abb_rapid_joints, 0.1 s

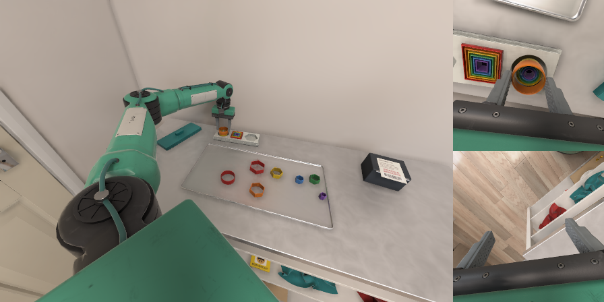R joints 146 80 -125 117 -73 104 -144, 430 -444 266, 0 0 -100, 0 100 0, 110. L joints 87 68 -93 66 91 -84 32, 610 642 54, -1 0 -100, -55 84 0, 51. Torso joints 553. Base. Head 48 41. Camera 111 63 552, 51 56 -65, 74 -67 0
T_ROB_R: MoveAbsJ [145.9,79.9,-124.8,117.0,-72.7,104.2,-143.6], vmax, fine, tool0;
T_ROB_R: g_MoveTo 110.0;
T_ROB_L: MoveAbsJ [86.7,67.5,-92.9,66.1,91.2,-84.4,31.7], vmax, fine, tool0;
T_ROB_L: g_MoveTo 51.3;
Set_torso [553.0];
Set_base [0.0,0.0,0.0];
Set_head [47.9,40.8];

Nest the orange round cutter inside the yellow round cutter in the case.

T_ROB_L: MoveAbsJ [86.2,67.5,-92.9,66.1,91.2,-83.8,31.6], vmax, fine, tool0;
T_ROB_L: g_MoveTo 47.2;
Set_base [-0.1,-0.1,0.0];
Set_head [47.8,40.8];
